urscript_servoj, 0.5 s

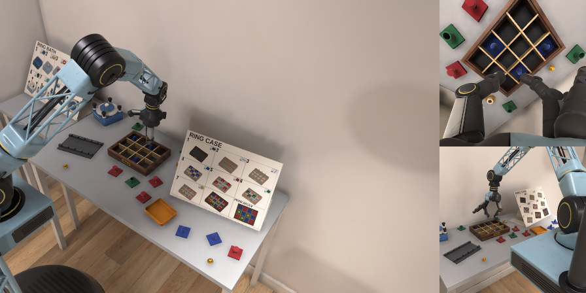R joints 31 44 34 100 -22 47 -32, 726 -36 919, -5 12 -99, 72 69 5, 30, tips 0 -27 176, 30 125 157, 0 26 178, -30 122 160. Torso joints 509. Camera -209 -905 1987, 67 35 -65, 54 -83 11
servoj([0.5338, 0.7656, 0.5993, 1.7440, -0.3874, 0.8236, -0.5587])
rq_move(205)
set_thumb([0.000, -0.027, 0.176])
set_index([0.030, 0.125, 0.157])
set_middle([0.000, 0.026, 0.178])
set_ring([-0.030, 0.122, 0.160])
set_torso([0.509])

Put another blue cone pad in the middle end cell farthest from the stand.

servoj([0.7211, 0.5492, 0.5805, 2.0579, -0.2599, 0.6608, -0.4716])
rq_move(199)
set_thumb([0.000, -0.029, 0.176])
set_index([0.030, 0.124, 0.157])
set_middle([0.000, 0.027, 0.178])
set_ring([-0.030, 0.126, 0.156])
